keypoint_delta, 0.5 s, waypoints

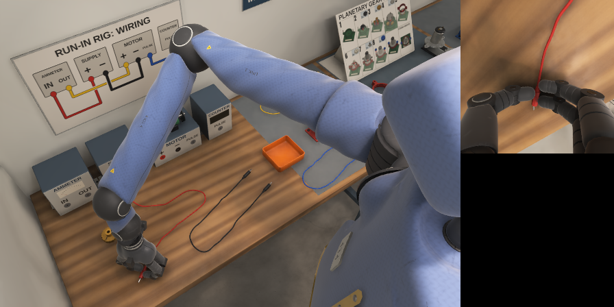R -292 1138 445, -1 100 -6, 98 0 -20, 4, tips 0 -15 159, 15 11 160, -15 12 160. Base. Camera 1142, -2 79 62, 100 3 0

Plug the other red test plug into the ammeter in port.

R486418502506500501496499498t500503499i500498499m500498499 B500500500
